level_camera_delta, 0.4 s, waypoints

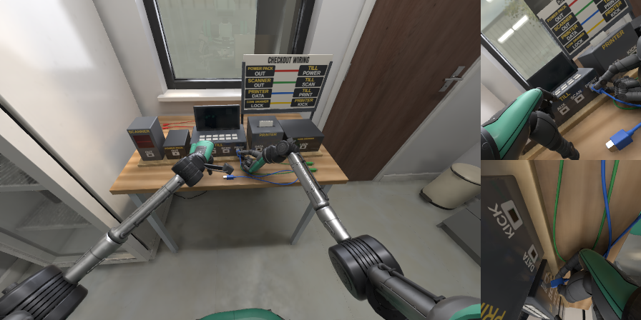R 10 443 523, -80 7 60, -3 99 -15, 0, tips 5 36 123, 17 54 126, 6 45 62, -10 43 56, -22 42 51. L -107 419 473, 3 87 50, -4 50 -87, 72, tips 15 12 123, 15 -106 124, 6 -44 75, -10 -40 67, -22 -39 60. Base. Head -6 34. Camera 1293, 1 67 74, 100 -1 0

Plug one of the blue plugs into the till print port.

R500500501498500499500t511519495i503482493m500501500r500500500l500501499 L500500500500500500499t500500500i500500500m500501500r500500500l500500500 B500500500
